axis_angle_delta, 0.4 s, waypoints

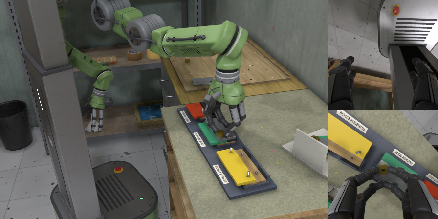R 176 -659 924, 0 0 -100, -30 95 0, 18, tips 18 -16 147, 18 18 147, -18 6 143, -18 -6 143. L 58 189 552, -42 0 -91, 0 -100 0, 126, tips 18 74 147, 18 -74 147, -18 -74 147, -18 74 147. Base. Camera -379 -1274 1465, 44 74 -50, 84 -53 -5

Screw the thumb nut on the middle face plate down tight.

right position: 0.1 -0.2 0.0; rotation: -0.06 -0.01 -1.00 7.1; gripper: 0.3; thumb: 0.1 1.6 -0.7; index: 0.0 -2.5 -1.0; middle: 0.0 -1.1 -0.5; ring: 0.0 1.1 -0.5
left position: 0.0 0.0 0.0
base: 0.0 0.0 0.0
